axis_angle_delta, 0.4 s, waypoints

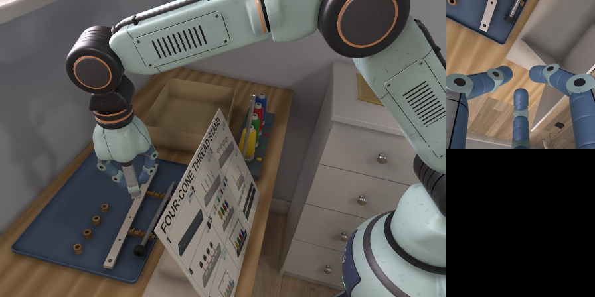R 547 123 277, -11 -9 -99, -99 -3 12, 23, tips 0 -19 146, 17 10 146, -16 10 146. Base. Camera 314 562 751, 13 -78 -61, -96 -25 10

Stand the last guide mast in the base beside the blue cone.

position: -0.1 -0.3 0.1; rotation: 0.97 -0.23 -0.10 0.2; gripper: 2.3; thumb: 0.0 0.0 0.0; index: 0.0 0.0 0.0; middle: 0.0 0.0 0.0
base: 0.4 -4.5 -0.2
